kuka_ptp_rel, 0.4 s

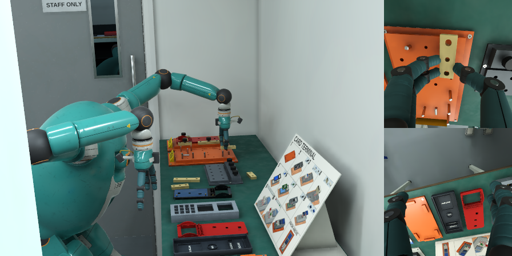R joints 121 120 -78 134 114 -93 -49, 326 -368 171, 0 1 -100, 0 100 1, 126, tips 0 -75 146, 12 74 147, -12 74 147. L joints 130 93 -116 89 -73 74 -63, 517 468 72, 0 4 -100, 19 -98 -4, 17, tips 0 16 143, 12 -18 146, -12 -19 146. Torso joints 383. Base. Camera 640 -1674 720, -12 96 -25, 99 12 -4

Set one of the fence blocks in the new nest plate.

R: PTP_REL {A1 -0.02, A2 -0.10, A3 0.00, A4 -0.04, A5 -0.02, A6 0.00, A7 0.05}
L: PTP_REL {A1 0.13, A2 1.29, A3 0.19, A4 3.94, A5 -1.33, A6 -0.42, A7 2.87}
L: GRIP(2.1)
